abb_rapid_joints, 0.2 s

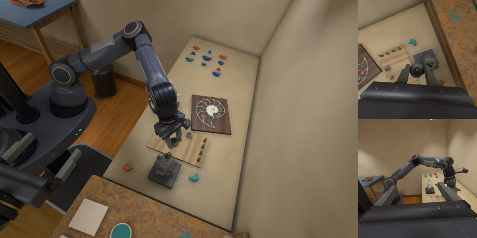R joints 45 22 45 94 49 90 74, 402 -122 440, -19 98 -7, 98 19 -2, 110. L joints 24 50 61 80 109 -72 23, 608 160 229, 33 -5 -94, -33 -94 -7, 39. Torso joints 584. Base. Camera 712 -205 875, -17 58 -79, 88 45 14
T_ROB_R: MoveAbsJ [44.9,21.8,45.0,94.5,48.7,89.8,73.7], vmax, fine, tool0;
T_ROB_R: g_MoveTo 110.0;
T_ROB_L: MoveAbsJ [24.2,50.4,61.1,80.0,109.1,-72.0,23.1], vmax, fine, tool0;
T_ROB_L: g_MoveTo 38.5;
Set_torso [583.5];
Set_base [0.0,0.0,0.0];

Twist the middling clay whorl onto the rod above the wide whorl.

T_ROB_L: MoveAbsJ [16.9,49.2,56.1,77.1,108.3,-76.4,42.9], vmax, fine, tool0;
T_ROB_L: g_MoveTo 32.7;
Set_base [-0.1,0.0,0.0];
